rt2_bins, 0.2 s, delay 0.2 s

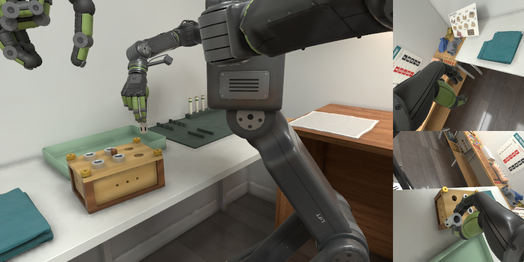R 352 -69 951, -1 0 -100, -20 98 0, 27, tips 15 24 124, 24 66 125, 6 66 125, -10 43 56, -22 42 51. L 204 480 1177, 1 1 -100, -94 -34 -1, 34, tips 15 -22 125, 24 -71 125, 6 -71 125, -10 -40 66, -21 -39 59. Base. Camera -26 768 1192, 22 -92 -31, -97 -22 -3

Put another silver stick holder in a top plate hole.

0 134 146 118 129 128 135 223 128 128 128 128 128 128 128 128 128 128 128 128 128 128 128 128 128 128 128 128 128 166 128 128 128 128 128 128 128 128 128 128 128 128 128 128 128 128 128 128
